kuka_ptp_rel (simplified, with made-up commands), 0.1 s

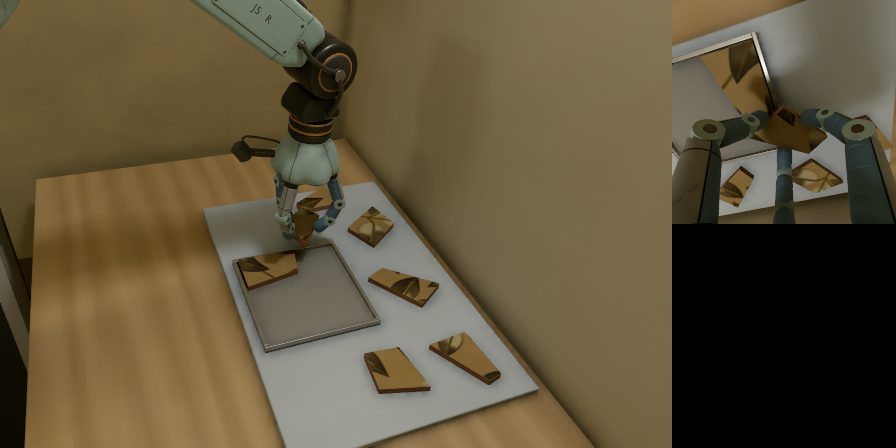R joints -8 35 85 2 54 -31, 519 93 66, -7 4 -100, 78 62 -3, 42, tips 0 -26 146, 25 14 146, -27 16 147. Torso joints 224. Base. Camera 218 -543 580, 40 70 -59, 88 -46 6

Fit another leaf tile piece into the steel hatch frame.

PTP_REL {A1 0.69, A2 0.13, A3 0.20, A4 0.05, A5 -0.42, A6 6.81}
GRIP(26.9)
